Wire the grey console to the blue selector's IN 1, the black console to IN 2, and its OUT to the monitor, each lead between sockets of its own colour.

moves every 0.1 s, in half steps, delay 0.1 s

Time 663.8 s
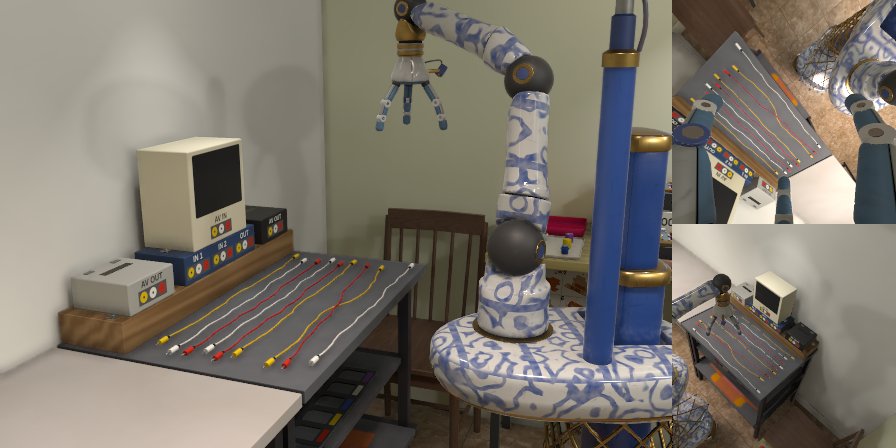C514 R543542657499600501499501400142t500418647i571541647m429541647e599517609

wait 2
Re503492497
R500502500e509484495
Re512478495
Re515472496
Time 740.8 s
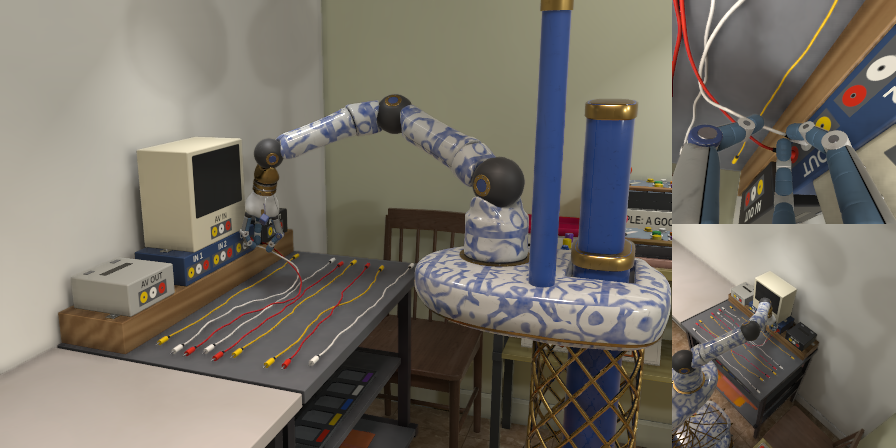C514 R448621691481596521410474535022t500466646i510506647m490506646e538540688

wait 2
Rt500508503i504503500m495503500
Rt500514499
Rt500523491
Rt500525488i502501500
Rt500523486
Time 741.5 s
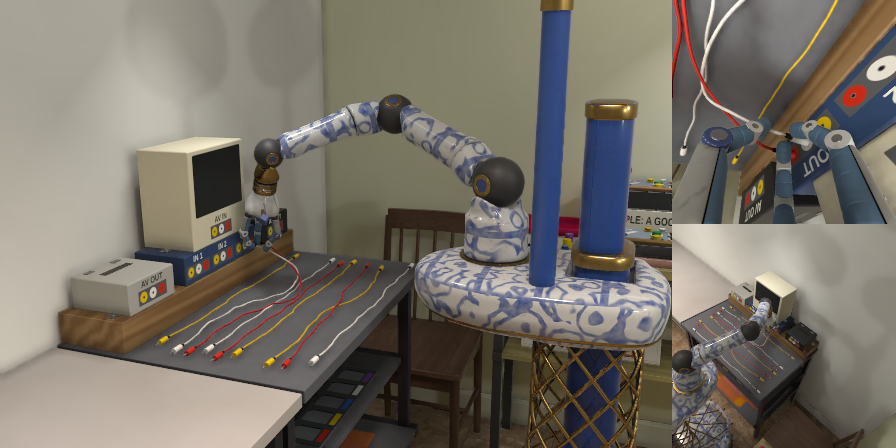C514 R448621691481596521410474535017t500483643i514509646m485508646e538540688

Rt500519487
Rt500517487
Rt500514489
Rt500512490
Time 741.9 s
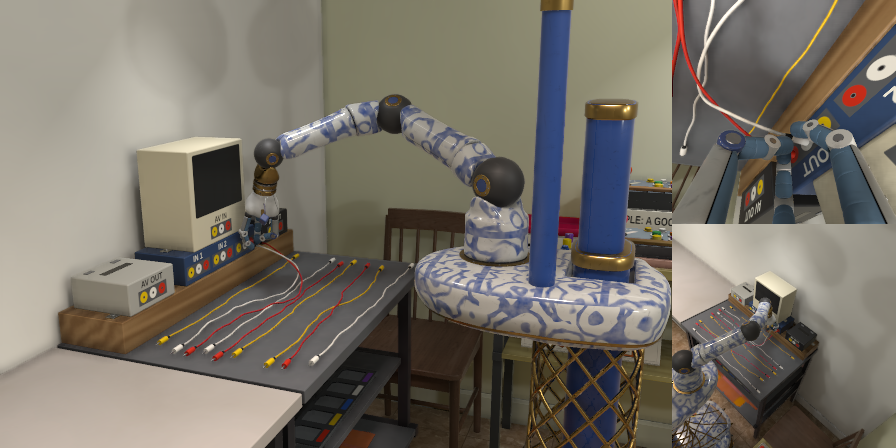C514 R448621691481596521410474535012t500507627i514509646m485509646e538540688

Rt500511491
Rt500511487
Rt500511485
R502496499t500507489
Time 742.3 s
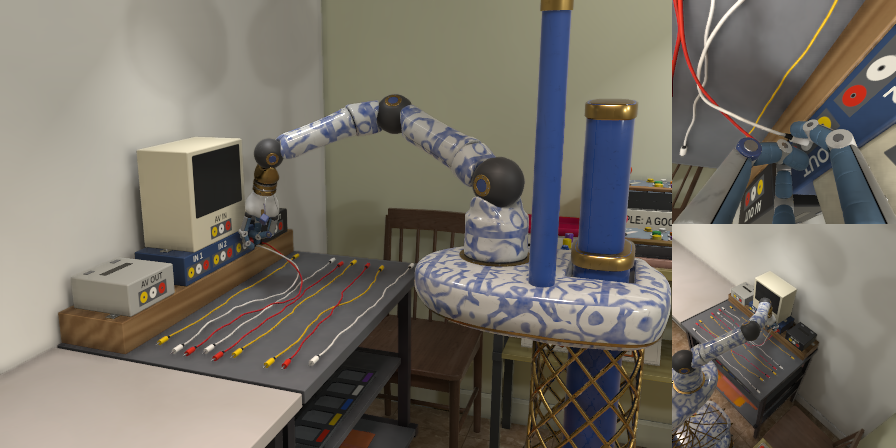C514 R448621691481596521410474535021t500522614i514509646m485509646e538540688

R512480496t500503493
R527464496t500501495
R547458511498500504500t500501495
R562462533497500507500t500500495
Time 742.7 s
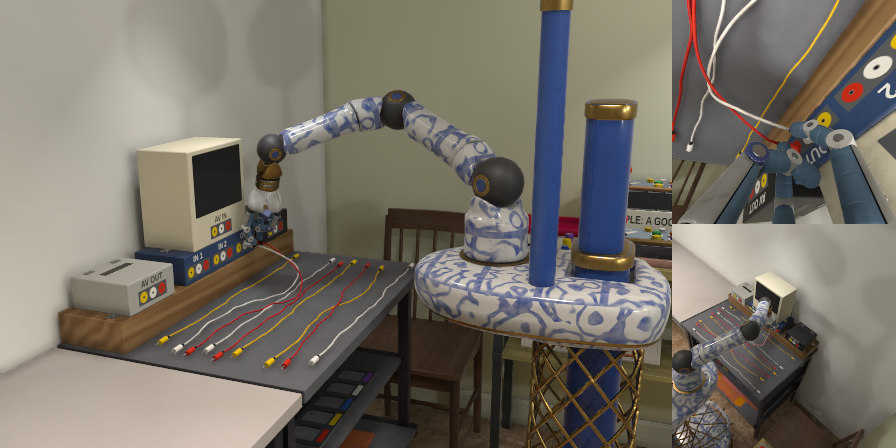C514 R452616691480596521410474535025t500527603i515509646m485509646e545534690

R565474555498500508500t500500497
R560488570498498508500
R547500582497498509500
R534510591497500509500t500500501
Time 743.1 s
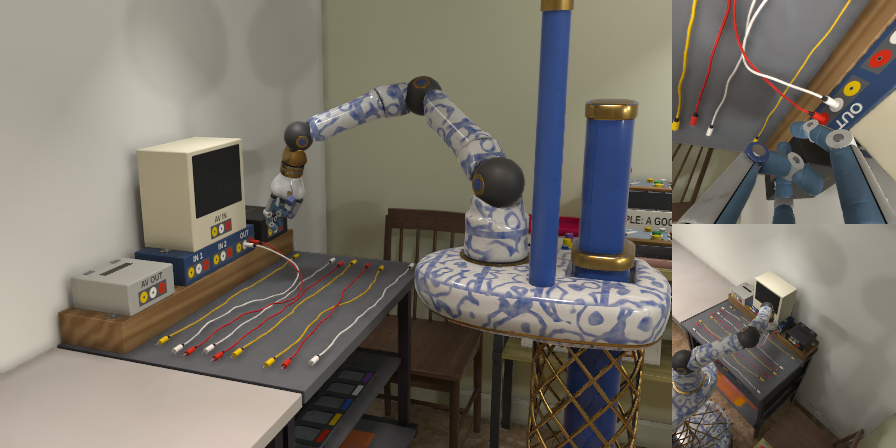C514 R465611704473594520412468534025t500527599i515509646m485509646e562530697

R519518594498500508500
R509524594498500508500t500501502
R503530593497500507500t500501502
R501534587495500503500
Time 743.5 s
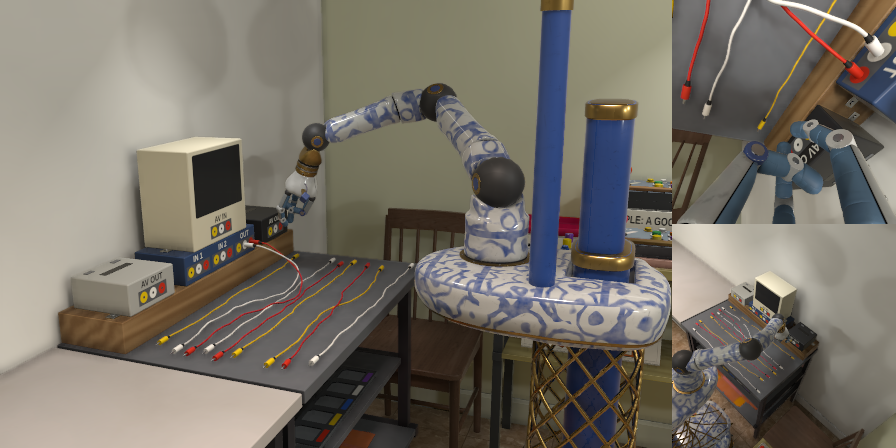C514 R469615725467593518414463535025t500528601i515509646m485509646e568539704

R504542573
R508548560498500501500
R508550543
R508548529
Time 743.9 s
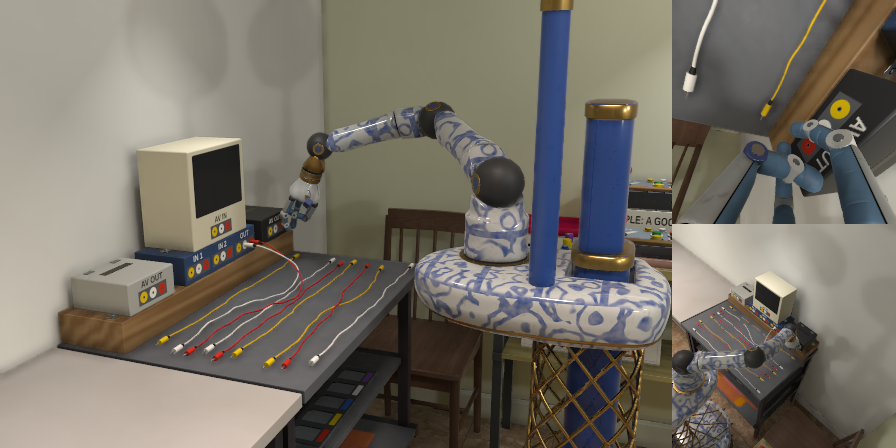C514 R470625740466593515414463536026t500529602i515509646m485509646e567550708

R506538515501500502500
R505528511
R505516507
R501504502
